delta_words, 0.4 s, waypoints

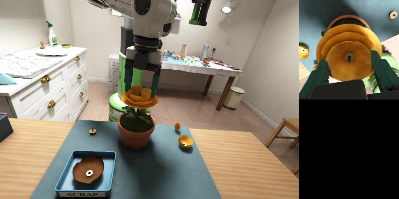R -2 190 409, 0 100 0, -97 0 24, 73. Camera 410, 7 47 88, 99 -14 0

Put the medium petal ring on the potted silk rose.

R down 1 open 14
